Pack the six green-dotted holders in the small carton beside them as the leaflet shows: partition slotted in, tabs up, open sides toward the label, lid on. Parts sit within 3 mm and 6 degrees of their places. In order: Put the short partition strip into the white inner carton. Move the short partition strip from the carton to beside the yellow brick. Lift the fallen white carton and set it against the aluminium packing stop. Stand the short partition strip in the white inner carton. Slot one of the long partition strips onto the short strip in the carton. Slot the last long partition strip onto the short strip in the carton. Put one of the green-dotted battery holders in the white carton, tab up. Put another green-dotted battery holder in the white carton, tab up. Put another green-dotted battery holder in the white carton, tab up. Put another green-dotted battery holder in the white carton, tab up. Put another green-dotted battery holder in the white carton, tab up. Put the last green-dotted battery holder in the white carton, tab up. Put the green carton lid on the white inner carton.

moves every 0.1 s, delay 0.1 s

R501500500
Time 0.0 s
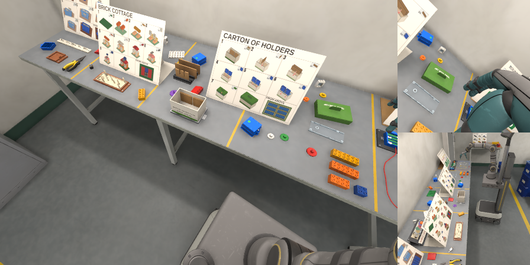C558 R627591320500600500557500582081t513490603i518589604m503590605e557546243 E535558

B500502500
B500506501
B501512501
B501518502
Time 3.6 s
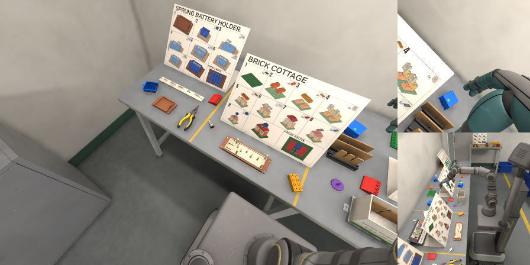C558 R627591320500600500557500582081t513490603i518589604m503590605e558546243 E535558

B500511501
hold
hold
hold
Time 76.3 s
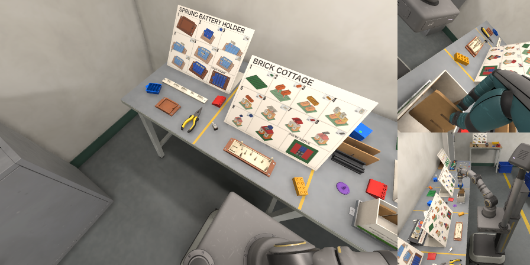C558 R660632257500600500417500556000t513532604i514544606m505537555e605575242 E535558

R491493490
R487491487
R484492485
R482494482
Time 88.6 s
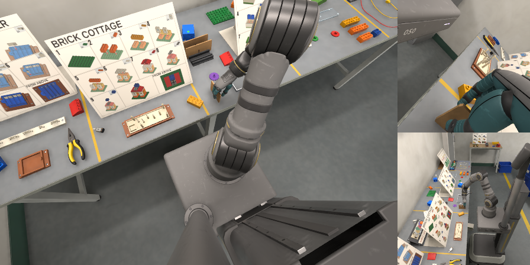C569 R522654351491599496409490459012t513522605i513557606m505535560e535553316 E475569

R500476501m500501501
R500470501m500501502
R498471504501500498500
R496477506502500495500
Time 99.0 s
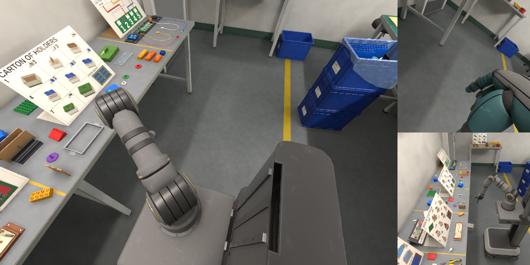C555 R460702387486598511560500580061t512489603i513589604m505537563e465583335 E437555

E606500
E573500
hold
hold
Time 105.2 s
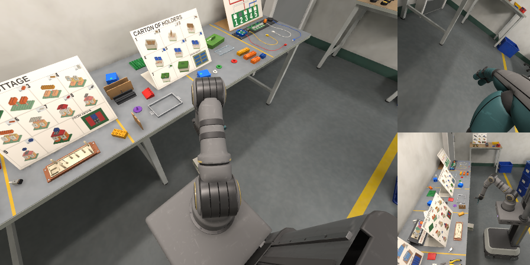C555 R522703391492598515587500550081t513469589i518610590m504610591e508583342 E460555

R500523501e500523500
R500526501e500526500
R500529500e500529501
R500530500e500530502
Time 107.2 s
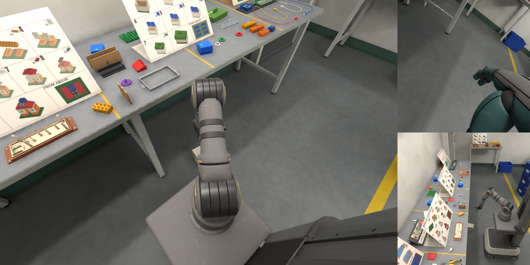C555 R522704391491598515587500550081t513469589i518610590m504610591e508585342 E460555

R500524500e500524500
R500524500e500524500
R500524500e500524500
R500523500e500524500
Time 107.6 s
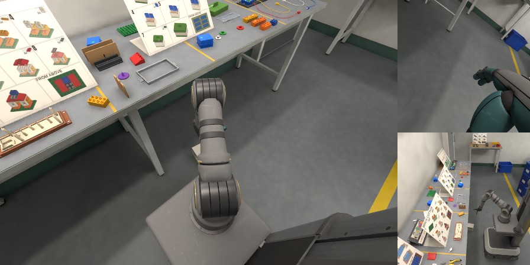C555 R522704391491598515587500550081t513469589i518610590m504610591e508584342 E460555

R500523500e500523500
R500523500e500523500
R500523500e500523500
R500523500e500523500
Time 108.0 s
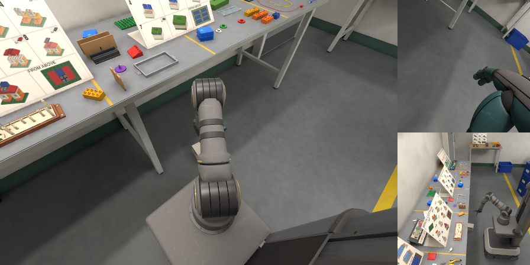C555 R522704391491598515587500550081t513469589i518610590m504610591e508584342 E460555

R500522500e500522499
R500523501e500524499
R500526501e500526500
R500526500e500526500
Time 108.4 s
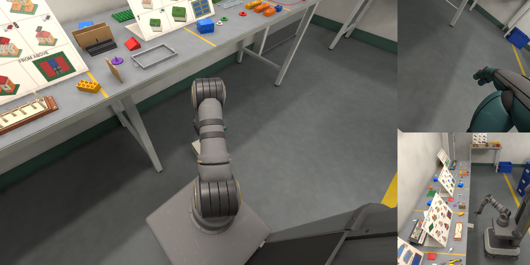C555 R522704391491598515586500550081t513469589i518610590m504610591e508583342 E460555

R500525500e500525500
R500524500e500524500
R500523500e500523500
R500523500e500523500
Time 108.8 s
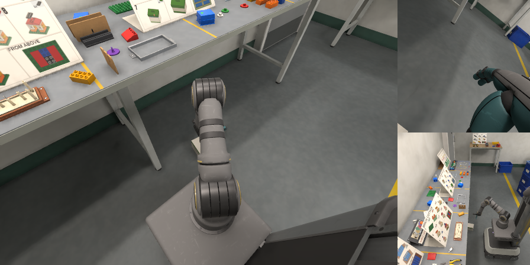C555 R522704391491598515587500550081t513469589i518610590m504610591e508585342 E460555

R500523500e500523500
R500523500e500523500
R500522500e500522499
R500522500e500523499
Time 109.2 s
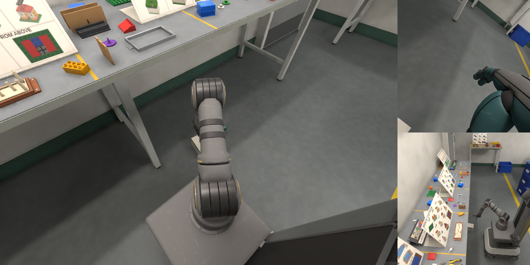C555 R522704391491598515587500550081t513469589i518610590m504610591e508584342 E460555

R500521500e500522498
R500519500e500520498
R500515500e500516498
R500511500e500511499
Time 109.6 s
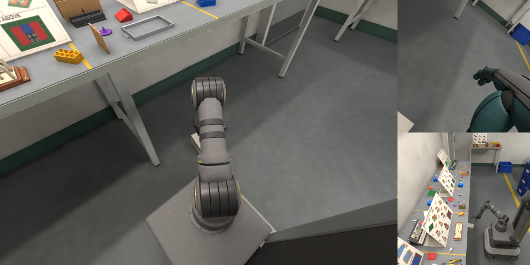C555 R522703391491598515586500550081t513469589i518610590m504610591e508583342 E460555

R500507500
hold
hold
hold
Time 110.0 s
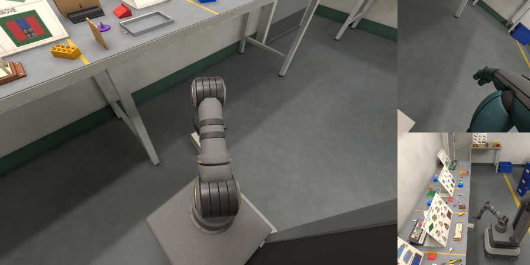C555 R522703391491598515587500550081t513469589i518610590m504610591e508583341 E460555

hold
R500503500e501504500
R500511500e500511500
R500520500e500520500
R499528500e500527501
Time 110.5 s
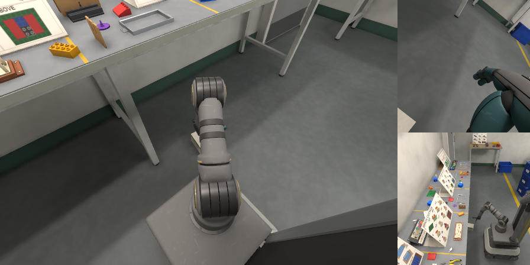C555 R522703391491598515587500550081t513469589i518610590m504610591e508583342 E460555

R500531500e500531502
R500530500e500529502
R500525501e500525501
R500521500e500521499
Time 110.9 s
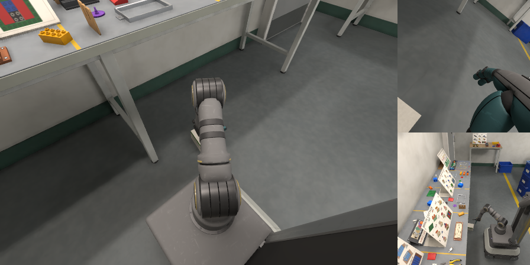C555 R522704391491598515587500550081t513469589i518610590m504610591e508585342 E460555

R500514500e500516497
hold
hold
hold
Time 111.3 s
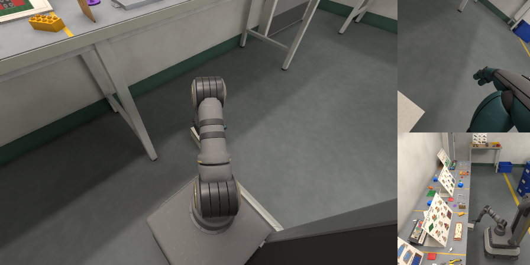C555 R522702391491598515587500550081t513469589i518610590m504610591e508583341 E460555

R500501500
hold
hold
R492509507t500504504i500494505m500496504
R484518514
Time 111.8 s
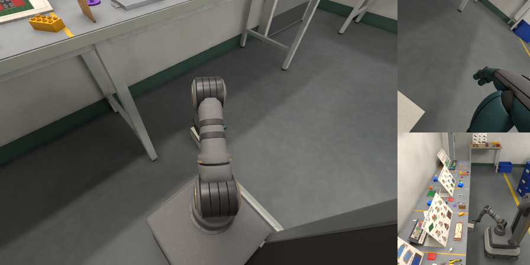C555 R522703392491598515587500550081t513469590i518609591m504610591e507584342 E460555

R477528521t500504504i500494505m500495504
R476533522500499500500t500503502i500496503m500495504
R479535519t500502502
R485533515t500502501
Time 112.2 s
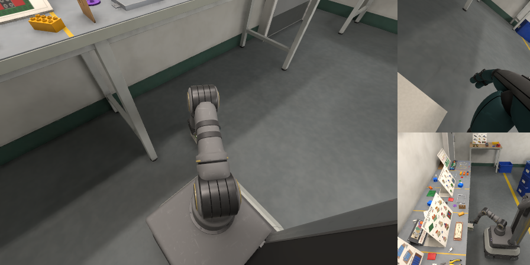C555 R514714399492599515586500551081t513474594i517603596m504604597e503596346 E460555

R490531510t500502502
R494527507t500501500i500497501m500498500
R496518504t500506503i500494503m500496501
Rt500501500i500499500m500499500
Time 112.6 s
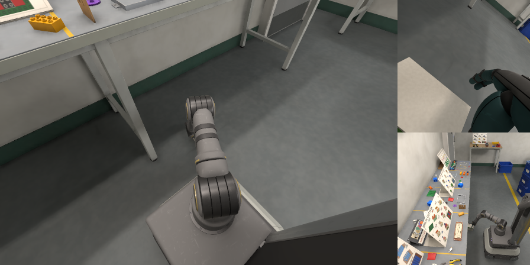C555 R511723402492599515586500551081t513475595i517601597m504602597e502605347 E460555

Rt500504502i500497501m500499500
R500500500t500508504i500495502m500497501
Rt500511505i500492503m500496501
R500502500i500494503
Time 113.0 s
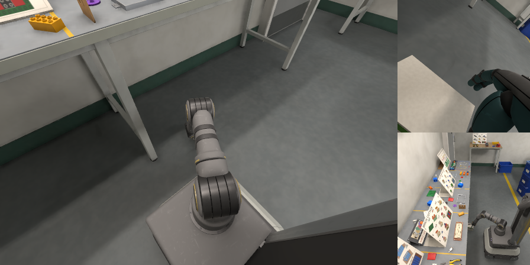C555 R511724402491598515586500551081t513482598i517596599m504599598e502608347 E460555

R501511500t500493496i500507497m500504499
R501521500
R501522500
R500517500
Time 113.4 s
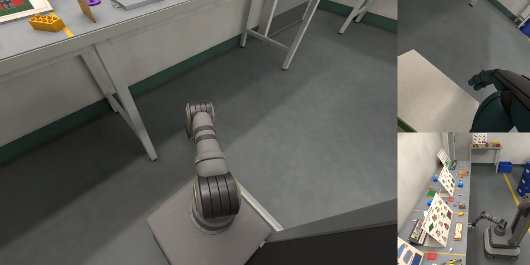C555 R511730402491599515586500551081t512478596i517601597m504602598e502613347 E460555

hold
hold
hold
R500500500t501502502i500498502m500498502
Rt501505503i500496503m500495503
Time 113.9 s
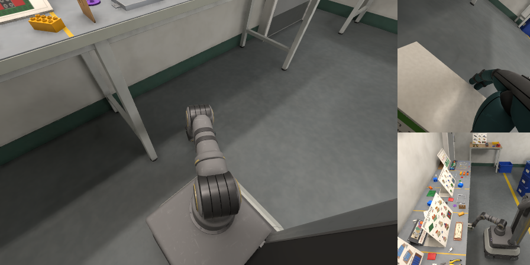C555 R511732402491598515586500551081t512478596i517601596m504602597e502615347 E460555

Rt501505503i500495503m500495503
R500500500i500493504m500495503
Ri500494503m500496503
Rt500501501i500495503m500496503
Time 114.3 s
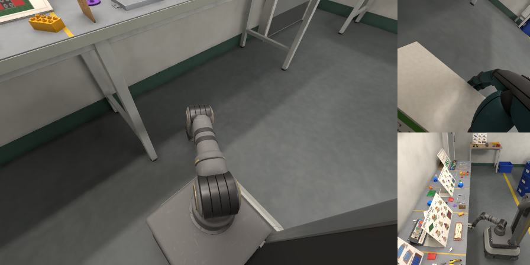C555 R511732402491598515586500551081t513483599i517594601m504596602e502615347 E460555

Rt500501501i500496503m500495503
Rt500502501i500496502m500495502
Rt500503502i500499501m500494502
Rt500503502i500501499m500495501
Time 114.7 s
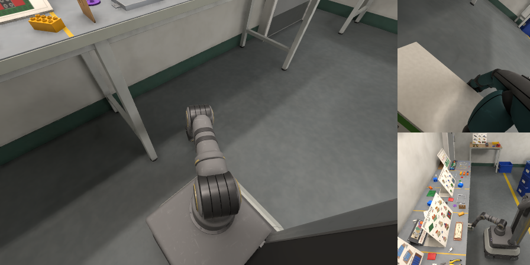C555 R511732402491598515586500551081t513484600i517591603m504590605e502615347 E460555

Rt500503502m500496501
Rt500504502m500495500
Rt500501500m500495500
Rm500495500
Rt500506502i500495502m500499500
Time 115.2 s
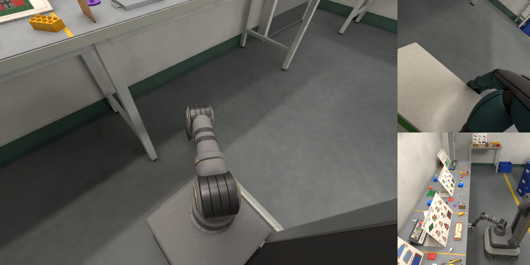C555 R511732402491598515586500551081t513485601i517592603m504585605e502615347 E460555

Rt500513504i500492503m500499500
Rt500520505i500489503m500496500
Rt500521505i500489503m500495501
Rt500519504m500494501
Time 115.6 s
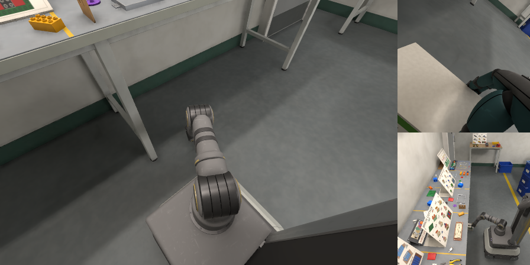C555 R511732402491598515586500551081t513487602i517589604m504584605e502615347 E460555

hold
hold
R501497500m500493500
R501493500
R501487500
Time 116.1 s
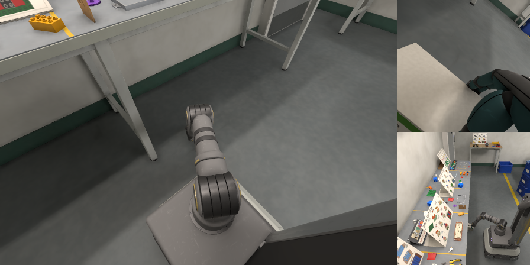C555 R511731402491598515586500551081t513489603i518588604m504585605e502614347 E460555

R501483499
R502481498
R502482498
R501487499
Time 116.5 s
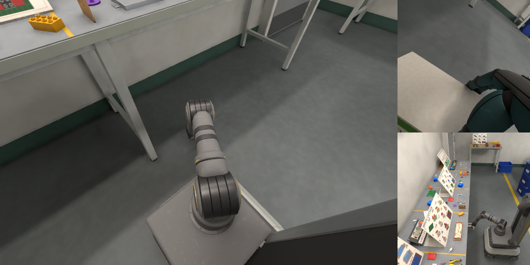C555 R511725401491598515586500551081t513490603i518588605m503585605e502608347 E460555

hold
hold
hold
R503492497
R506483494
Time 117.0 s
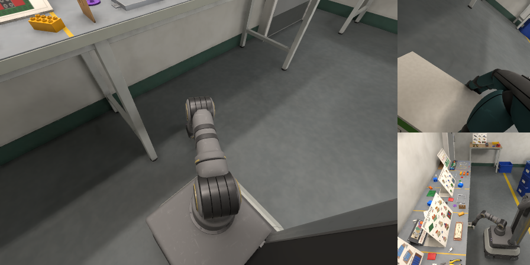C555 R512723401491598515586500551081t513490603i518588605m503585605e502606347 E460555

R509474490
R511469488
R513467486
R514466484
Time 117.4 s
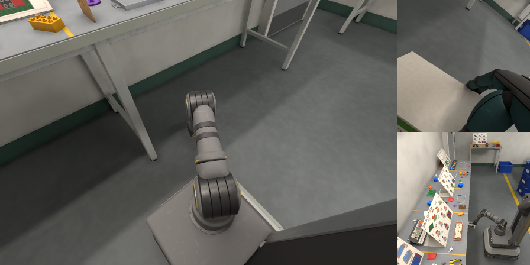C555 R514716398491598515586500551081t513490603i518588605m503585605e503598346 E460555

R517464481t500515503i498491502m501491500
R520462479e514461485
R522463478
R522466478
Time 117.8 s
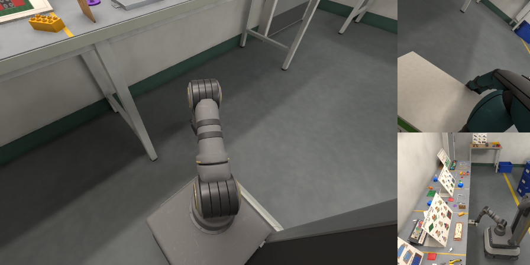C555 R521701391491598515586500551081t513489603i517587605m503585605e507581340 E460555

R518472482
R514478486
R508488492
hold
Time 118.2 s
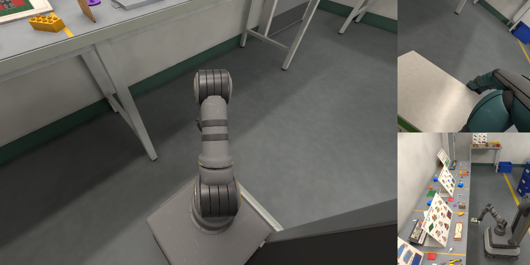C555 R527692385491598515586500551081t513489603i517587605m503585605e510572335 E460555

R501499499
hold
hold
hold
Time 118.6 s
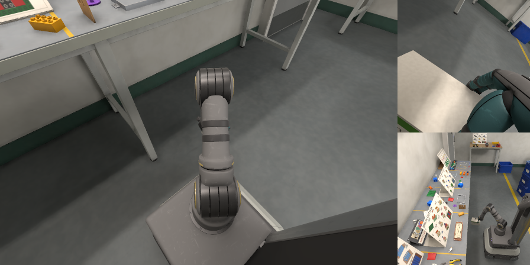C555 R528691384491598515586500551081t513489603i517587605m503585605e510572335 E460555

R499497501
R499493500e500493500
R500488500t499515503i499493502m502491501e500488500
R500485500e501484501
R500482501e501482501
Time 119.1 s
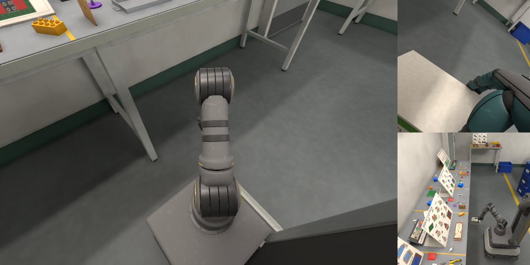C555 R528691384491598515586500551081t513490603i517588605m504585606e510572334 E460555

R500478500e500478500
R500474500e500474499
R500471500e499472498
R500469500e500470497
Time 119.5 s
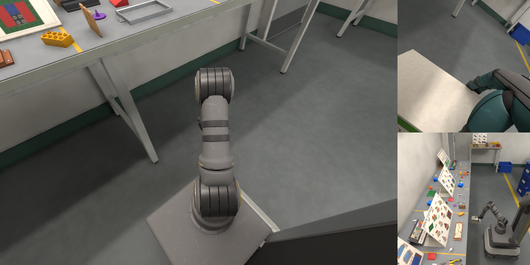C555 R528691384491598515586500551081t512490603i517588605m504585606e510573334 E460555

R500470500e500471498
R500472500e500472499
R500473500e500473499
R500475500e500475500
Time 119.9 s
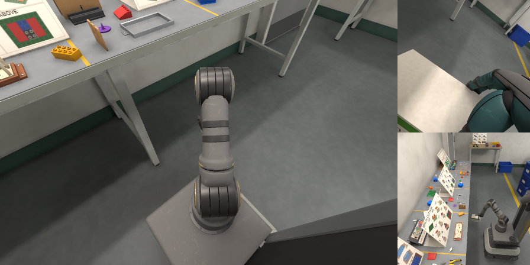C555 R528689384491598515586500551081t512490603i517588605m504585606e510572334 E460555

R500475500e500475500
R500475500e500475500
R500475500e500475500
R500474500e500474499
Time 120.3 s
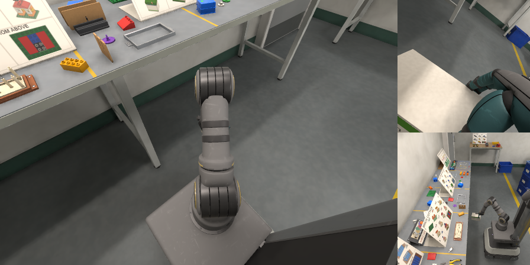C555 R528689384491598515586500551081t512490603i517588605m504585606e510572334 E460555

R500475500e500475500
R500475501e500475500
R500476500e500476501
R500474500e500474500
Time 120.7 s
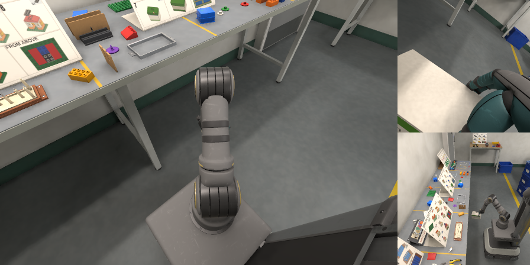C555 R528689384491598515586500551081t512490603i517588605m504585606e510571334 E460555

R500474500e500474500
R500473500e500473499
R500474500e500474500
R500474500t501514503m500491500e500474500
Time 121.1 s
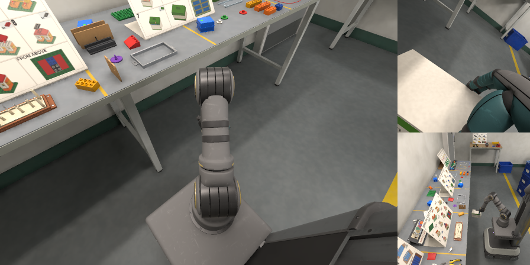C555 R528689384491598515586500551081t512490603i517588605m504585606e510570333 E460555

R499474501e500474500
R499474501e500475500
R500475500e500475500
R500476500e500475500
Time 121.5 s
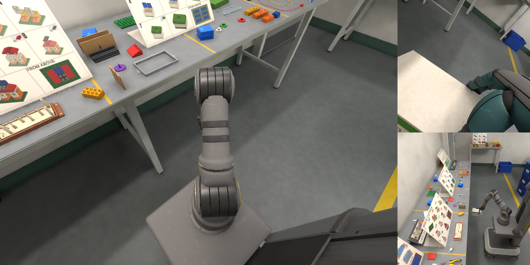C555 R528689384491598515586500551081t513489603i517588605m503585606e510572334 E460555

R500476500e500476500
R500475500e500475499
R500475500e500475499
R500476500e500476500
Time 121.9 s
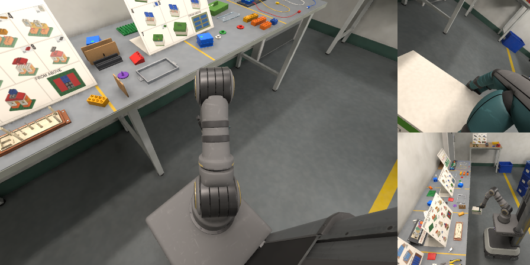C555 R528689384491598515586500551081t513489603i517588605m503585606e510572333 E460555

R500476500t499514503i499493502e500476500
R500477500e500476501
R500475500e500475500
R500475500e500475500
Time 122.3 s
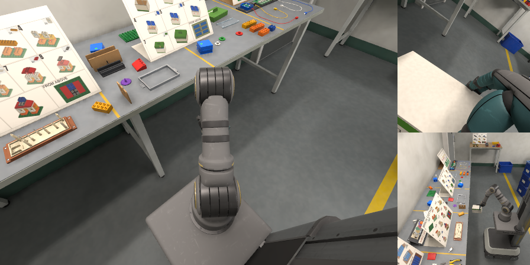C555 R528689384491598515586500551081t513489603i517588605m503585606e510571334 E460555

R500475501e500475500
R500475500e500475500
R500474500e500474500
R500474500e500474500
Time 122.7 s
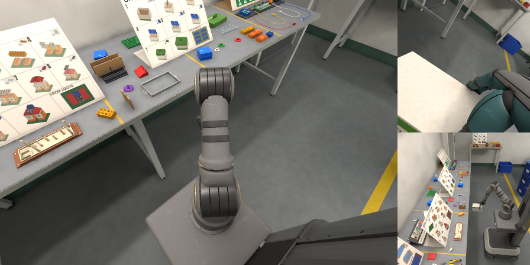C555 R528689384491598515586500551081t513489603i517588605m503585606e510571334 E460555

R500474501e500474500
R500474501e500475500
R500475500e500475500
R500478500e501477502
